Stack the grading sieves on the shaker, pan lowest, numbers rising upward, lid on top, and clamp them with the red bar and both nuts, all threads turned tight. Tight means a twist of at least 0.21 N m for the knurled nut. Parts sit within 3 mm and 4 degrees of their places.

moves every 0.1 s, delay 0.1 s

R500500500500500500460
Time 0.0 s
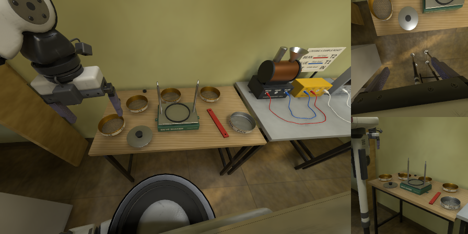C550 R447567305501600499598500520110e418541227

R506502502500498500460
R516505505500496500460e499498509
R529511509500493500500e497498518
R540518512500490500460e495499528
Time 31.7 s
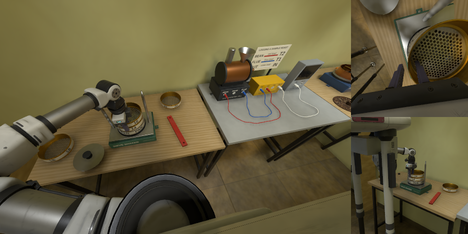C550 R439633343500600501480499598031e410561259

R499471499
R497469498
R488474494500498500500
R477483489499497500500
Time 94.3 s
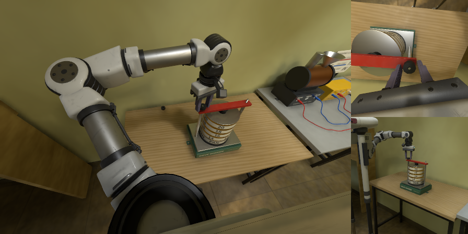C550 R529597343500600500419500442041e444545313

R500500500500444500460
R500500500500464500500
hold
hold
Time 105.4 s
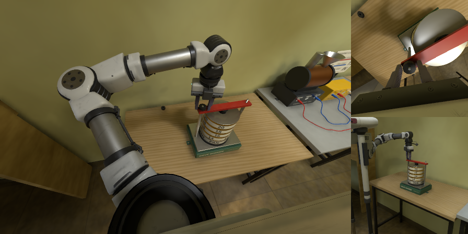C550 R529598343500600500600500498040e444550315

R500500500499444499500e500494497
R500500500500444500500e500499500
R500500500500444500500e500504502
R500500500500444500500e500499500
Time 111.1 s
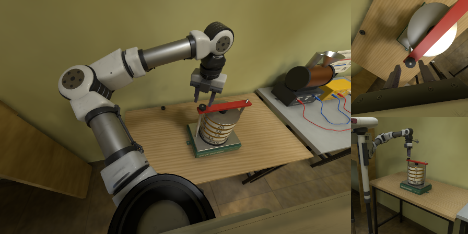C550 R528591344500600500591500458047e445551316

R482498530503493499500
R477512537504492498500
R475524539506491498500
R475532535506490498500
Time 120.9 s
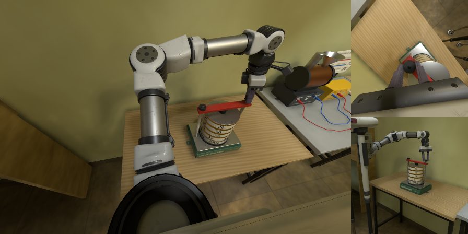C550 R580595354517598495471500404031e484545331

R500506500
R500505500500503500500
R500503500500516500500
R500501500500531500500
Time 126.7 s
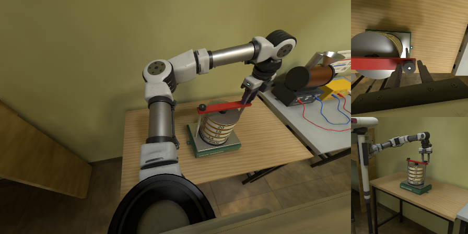C550 R580597354505600504583493555041e490557335

R500500500496445502500e507495499
R500500500496445502500
R500501500497445501500
R500500500499445500500
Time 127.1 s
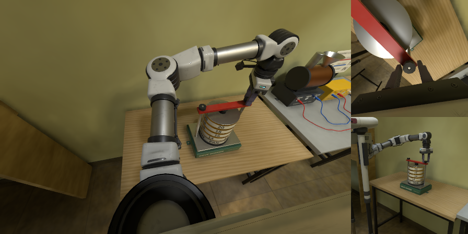C550 R580597354501600500517500599041e493554335

R500500500500445500500
R500500500499445500500
R500500500499445500500
R500500500500445500500
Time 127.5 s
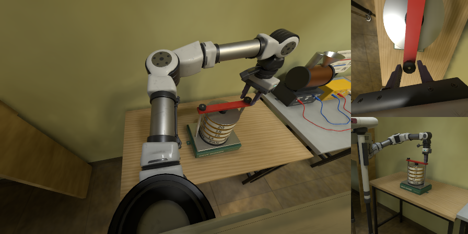C550 R580597354500600499440500580041e493549334

R500500500500445499500
R500500500500445499500e498498499
R500500500500445500500
R500500500500445500500e501497499
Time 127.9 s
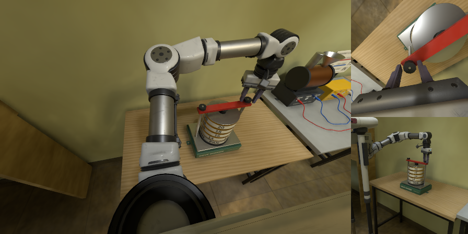C550 R580597354500600500401500512041e493546332

R500499500500445500500e500503501
R500500500499445499500
R500501500499445499500e500500500
R500500500500444500500e500503501
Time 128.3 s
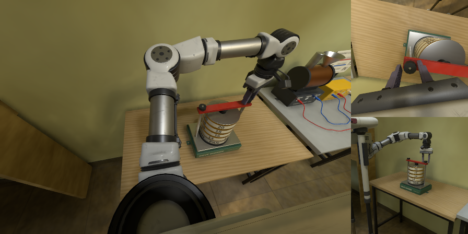C550 R580597354500600500423500436041e493545332

R500500500500457500460
R500500500500479500500
R499500500500494500500
hold
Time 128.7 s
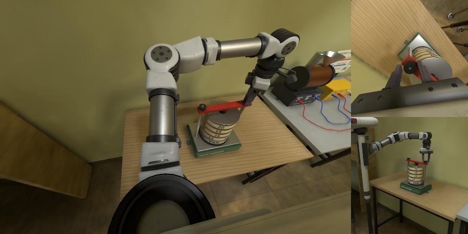C550 R580597354500600500463500407041e493545332

R500500500
hold
R501500501500514500500
R501500501500538500500
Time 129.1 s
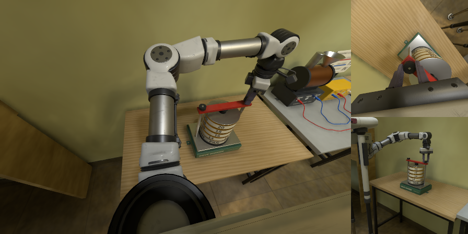C550 R580597354500600500462500408030e493545332

R501500501500554500500
R500500501501560500500
R501500501501562500500e501515505
R501500501501562501500
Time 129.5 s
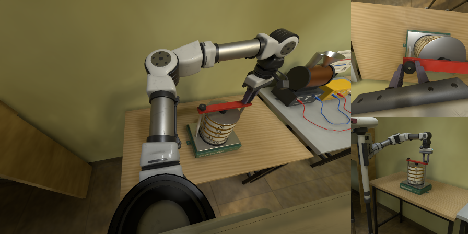C550 R580597354500600500408500461030e493549333

R501500501501561500500
R501500501501561500500
R501500501501561500500
R501500501501561500500
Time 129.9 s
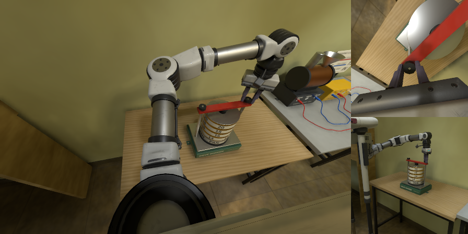C550 R580597354500600500412500548030e493554335

R501500501501561500500e500500500
R501500501501561500500
R501500501501561500500
R501500501501562500500
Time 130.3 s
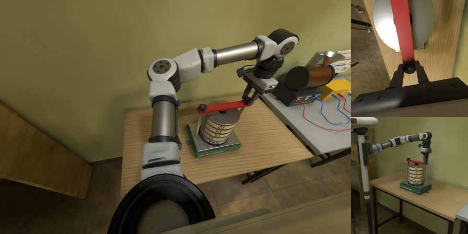C550 R580597354500600499482501598030e494556336

R501500501501562500500e500495499
R501500501502561500500
R501500501502561500500
R501500501501561500500e501505501
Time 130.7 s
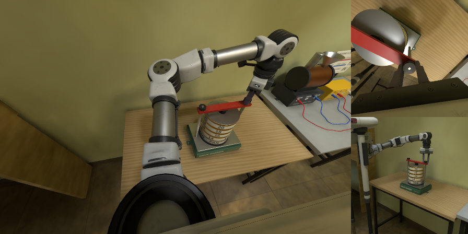C550 R580598354500600499566501575030e494557336

R501500501501561500500e499493498
R501500501501561500500
R501500501501561500500
R501500501501561499500
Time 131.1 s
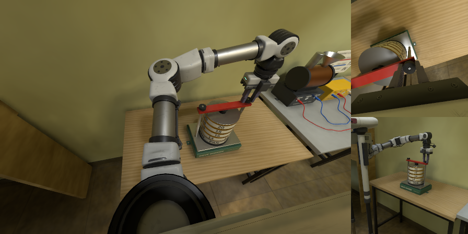C550 R580598354499600499600501495030e494556336

R501500501501561499500e497493498
R501500501501561500500
R501500501501547500500
R501500501501524499500
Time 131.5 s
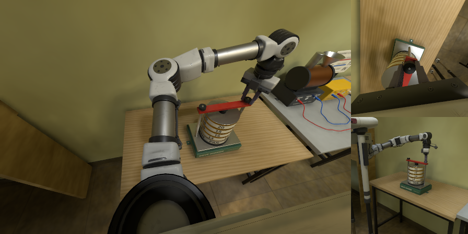C550 R580597354499600500560500420030e494556336

hold
hold
R501500501500499500510
hold
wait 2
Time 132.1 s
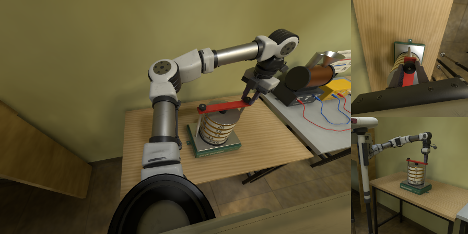C550 R580597354500600500550500414030e494557336

hold
hold
R500500499500496500500
R500500500500475500500
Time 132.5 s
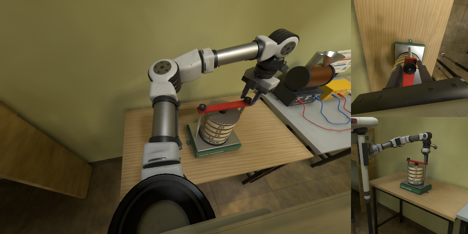C550 R580597354500600500551500414040e494557336

R500500500500453500500
R499500500500442499500
R500500500500440499500
R500500500499439500500
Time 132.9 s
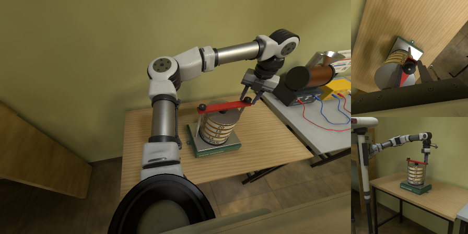C550 R580597354500600500589500455040e493554335

R500500500499439500500
R500500499500439499500
R500500500500439499500
R500499500499439499500
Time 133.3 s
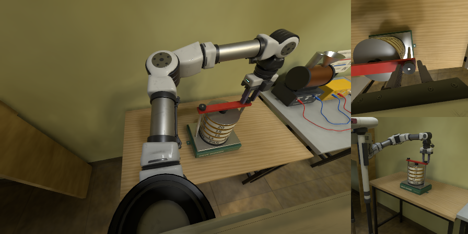C550 R580598354500600500591500542040e493549333

R500500500499439500500e500492497
R500500500500439500500e500497499
R500500500500440500500
R500500500500440499500e499502501
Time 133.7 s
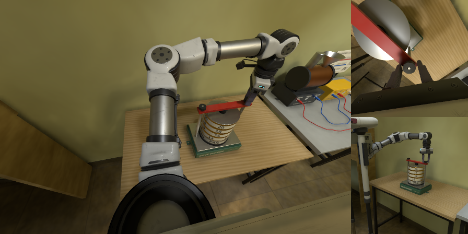C550 R580597354500600500524500597040e493546332

R500500500500439499500
R500500500499439499500e500500500
R500500500499439500500e500503501
R500500500500439500500
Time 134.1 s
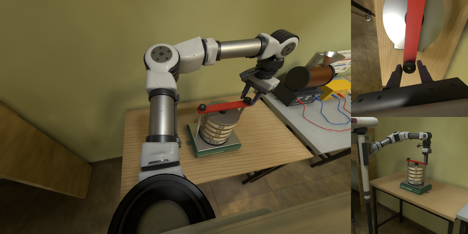C550 R580598354500600500439500580040e493545332

R500500500500439500500e500501500
R500500500500439500500e501503501
R500500500500439499500
R500500500500440499500e499499500
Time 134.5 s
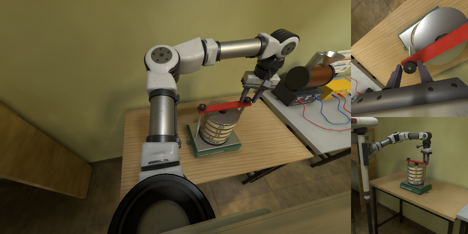C550 R580597354500600500400500502040e493546332

R500500500499440500500
R500500500499439500500e502497499
R500500500500443500460e500503501
R500500500500464500500
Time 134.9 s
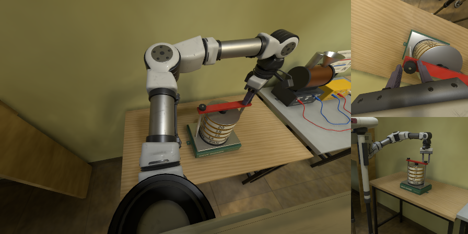C550 R580598354500600500436500423040e493545332

hold
R500500500500498500500
hold
hold
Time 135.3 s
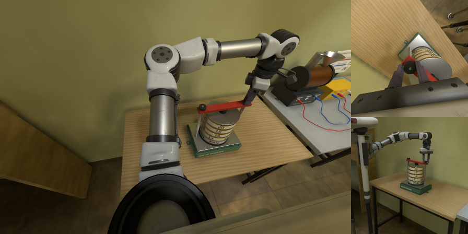C550 R580598354500600500463500407032e493546332

R500500501500504500500
R500500501500525500500
R500500501501547500500
R500500501501559500500
